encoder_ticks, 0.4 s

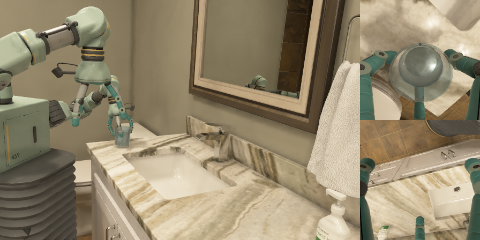R joints 132 21 -91 79 -109 142 99, 439 -100 1122, 0 0 -100, 0 100 0, 142, tips 0 -82 147, 71 41 147, -71 41 147. L joints 122 111 -85 133 -133 140 -95, 230 490 888, 25 -2 -97, 41 -90 12, 76, tips 0 49 146, 39 -24 146, -36 -23 146. Torso joints 189. Camera 900 -846 1327, -26 93 -24, 96 28 5
3545,2290,1014,2946,810,3667,3169,142,0,-82,147,71,41,147,-71,41,147,3435,3316,1077,3563,534,3639,966,76,0,49,146,39,-24,146,-36,-23,146,189

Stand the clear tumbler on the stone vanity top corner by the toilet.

3545,2290,1014,2947,810,3667,3169,142,0,-82,147,71,41,147,-71,41,147,3389,3296,1160,3548,546,3676,949,116,0,66,146,57,-34,147,-57,-33,146,189
